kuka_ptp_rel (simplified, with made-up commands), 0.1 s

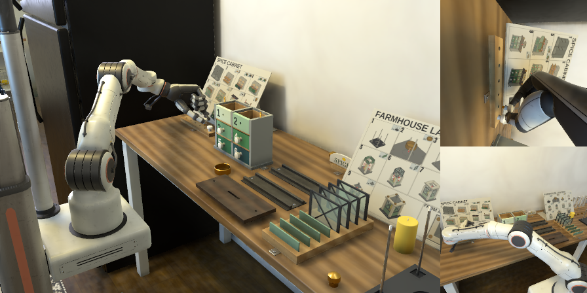R joints -53 51 61 -92 86 14, 675 414 63, 28 -77 -58, 94 34 1, 6, tips 21 47 176, 23 85 178, 10 62 92, -14 58 82, -31 59 74. Torso joints 363. Base. Camera -218 -1162 694, 48 78 -39, 85 -53 -2

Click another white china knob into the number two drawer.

PTP_REL {A1 -0.40, A2 -0.51, A3 -0.65, A4 -1.45, A5 1.54, A6 1.89}
GRIP(0.0)
SET_ring({ring_x 0.5, ring_y 1.3, ring_z 0.0})
